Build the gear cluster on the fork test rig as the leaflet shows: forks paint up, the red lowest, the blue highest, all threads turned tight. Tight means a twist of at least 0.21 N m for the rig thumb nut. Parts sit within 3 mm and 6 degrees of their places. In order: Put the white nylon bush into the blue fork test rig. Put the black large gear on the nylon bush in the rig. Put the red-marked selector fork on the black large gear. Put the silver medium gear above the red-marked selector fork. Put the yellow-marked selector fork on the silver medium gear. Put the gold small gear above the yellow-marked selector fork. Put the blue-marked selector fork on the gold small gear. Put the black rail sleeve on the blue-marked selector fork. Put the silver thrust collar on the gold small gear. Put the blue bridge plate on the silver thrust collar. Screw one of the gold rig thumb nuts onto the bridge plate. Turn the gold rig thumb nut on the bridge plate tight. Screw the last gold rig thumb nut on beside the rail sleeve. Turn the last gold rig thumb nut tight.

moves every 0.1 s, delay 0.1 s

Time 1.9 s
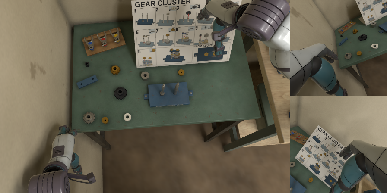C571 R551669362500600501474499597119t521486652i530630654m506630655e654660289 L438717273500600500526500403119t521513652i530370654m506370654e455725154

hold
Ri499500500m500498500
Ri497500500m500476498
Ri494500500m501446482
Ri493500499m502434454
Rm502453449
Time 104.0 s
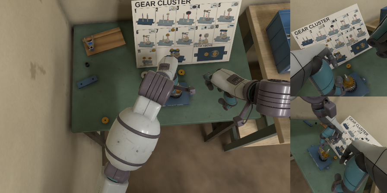C571 R559698319500600500447500585020t525530634i526586635m509554593e688635277 L524713341522597500499500400018t524468633i525415635m509445590e463708221

L453511525501487498500
L454511525501487499500m500500501
L454512525501486499500
L454512525501486499500
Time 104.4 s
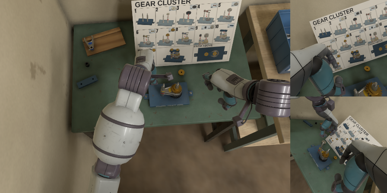C571 R559698319500600500447500585020t525530634i526586635m509554593e687635277 L505717352525597504517500401018t524468633i525415635m509446592e461707221

L454513525501486499500
L454512525501486499500
L454513525502486499500
L454512525502487499500
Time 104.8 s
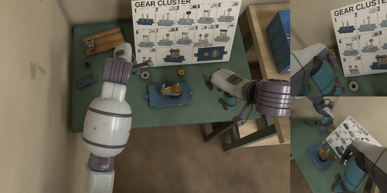C571 R559698319500600500447500585020t525530634i526586635m509554593e688635277 L486722363527596509536499407018t524468633i525415635m509446593e461705224

L454512525502487499500
L455512525502486499500
L455513525502486500500
L455513525502486500500e500484517
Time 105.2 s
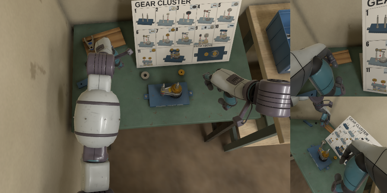C571 R559698319500600500447500585020t525530634i526586635m509554593e687635277 L467727373527595516553499415018t524468633i525415635m509446593e461701229

L455512525502486500500e500482519
L457511524502487500500
L467510519501490500500
L477506513501493501500
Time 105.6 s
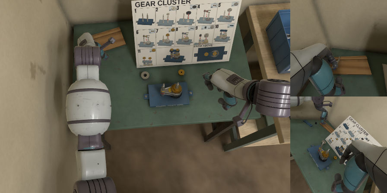C571 R559698319500600500447500585020t525530634i526586635m509554593e687635277 L448732384525594522568499427018t524468633i525415635m509446593e461693237

L489502507502496501500
L496502502501498501500
hold
hold
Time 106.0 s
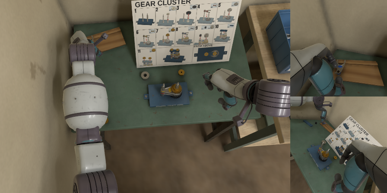C571 R559698319500600500447500585020t525530634i526586635m509554593e687635277 L442734388524594525573500431018t524468633i525415635m509446593e462690241

hold
hold
hold
hold
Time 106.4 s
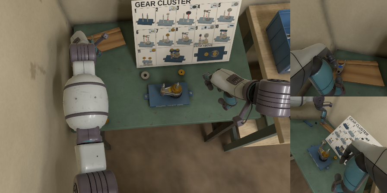C571 R559698319500600500447500585020t525530634i526586635m509554593e688635277 L441733388523594525573500431018t524468633i525415635m509446593e462690241

hold
L497506505
L494513509t500497499i500503499m500500499
L492517511t500499500i500501500m499500500
L492518510t500498500i500502500
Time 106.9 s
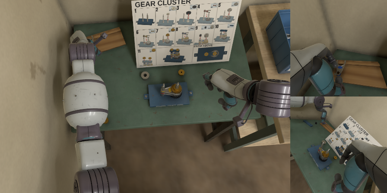C571 R559698319500600500447500585020t525530634i526586635m508554593e687635277 L440737390523594525573500431016t524467632i526416635m509446592e463687243

L494517506501500500500t501495499i501505499m500500497
L497515502t500501500i500501500m501500500
L499512500t500501501
L500506501m500500502
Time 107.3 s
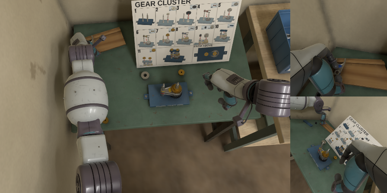C571 R559698319500600500447500585020t525530634i526586635m509554593e687635277 L438744393524594525573500431013t525465632i526419635m509446591e465684247

hold
L501503500
Li500499501
hold
L500502500
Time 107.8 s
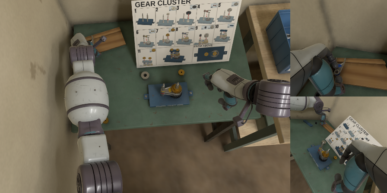C571 R559698319500600500447500585020t525530634i526586635m508554593e687635277 L438744393523594526573501431014t524466633i526418634m509446593e466684247

L500501500i500498502
L500500501i499498502
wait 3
Lt500498500i500501501
Lt500495500i501505500
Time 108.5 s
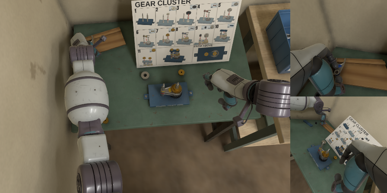C571 R559698319500600500447500585020t525530634i526586635m509554593e688635277 L438744393523594525573501431015t524466633i526417635m508446593e466684247

hold
Li501505500
Li500505500
Lt500499500
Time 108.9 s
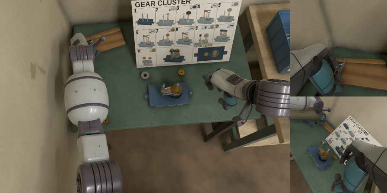C571 R559698319500600500447500585020t525530634i526586635m509554593e687635277 L438744393523594525573500431007t525462633i527423635m508446593e466683247

Lt499498500i500504501
Lt500497500i500500501
Lt500500499
Lt501496498i501504498m500500499
Lt501492496i502509496m500500496
Lt501488495i502512494
Lt501489495m500500496
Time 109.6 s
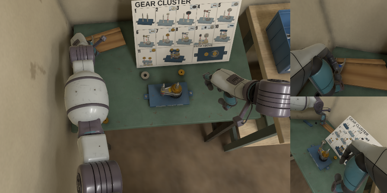C571 R559698319500600500447500585020t525530634i526586635m509554593e688635277 L438744393523594525573500431003t525459633i527427635m509446591e466684247

L500498500t501492497i501508496m500500496
L501496500t501495499i501505498m500500496
L500493500m500500496
L500491500m500500496
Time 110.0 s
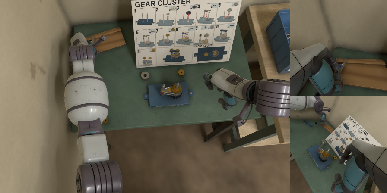C571 R559698319500600500447500585020t525530634i526586635m509554593e688635277 L438744393523594525573501431002t524459633i527427635m509446586e466684247

L500489500m500500496
L500489500501500500500
L500492500t501494498i501507497m500499497
L500495500t501493497i502508496
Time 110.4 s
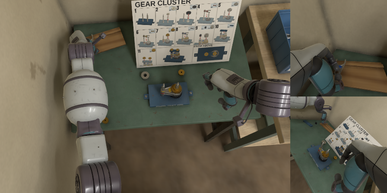C571 R559697319500600500447500585020t525530634i526586635m509554593e688635277 L438739393523594526573501431002t524459633i527427635m509446581e465684247

L500497500t501491496i502509495m500499498
Lt501490496i502510495
Lt501489495i501511494
Lt502488495
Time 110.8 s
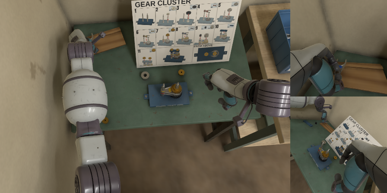C571 R559698319500600500447500585020t525530634i526586635m509554593e688635277 L438738393523594526573501431003t524459633i528428635m509444578e464684246

hold
Li502512494
hold
hold
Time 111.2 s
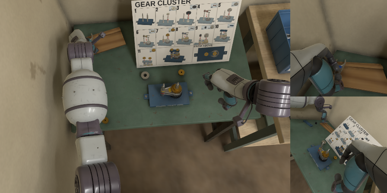C571 R559698319500600500447500585020t525530634i526586635m508554593e688635277 L438738393523594526573501431003t524459633i527428635m509444578e464684246

hold
L506487496500504500500
L514474493500508500500
L523463489501513500500
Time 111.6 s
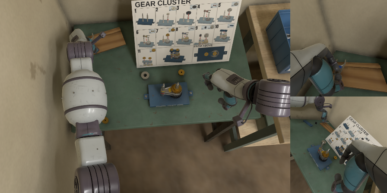C571 R559698319500600500447500585020t525530634i526586635m509554593e688635277 L440735392524594525570501429003t524459633i527428636m509444578e464685245

L530460486501516500500e486509484
L534459484501519500500
L535460483501521499500
L538465481501525498500
